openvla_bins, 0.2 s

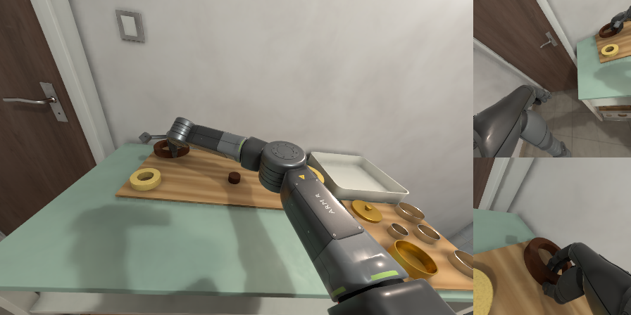R -263 -24 678, -24 65 72, -38 -74 55, 20, tips 15 28 124, 23 63 126, 6 63 125, -9 41 60, -20 40 55. L -444 38 -35, -12 84 52, 52 50 -69, 96, tips 15 12 123, 21 -106 124, 4 -106 125, -13 -107 122, -28 -104 102. Base. Head -32 21. Camera 443, 12 -84 -52

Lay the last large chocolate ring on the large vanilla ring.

160 117 112 127 134 131 14 128 128 128 128 127 128 128 128 128 128 128 127 128 128 127 128 128 128 128 128 128 255 128 128 128 128 128 128 128 128 128 128 128 128 128 128 128 128 128 128 128 128
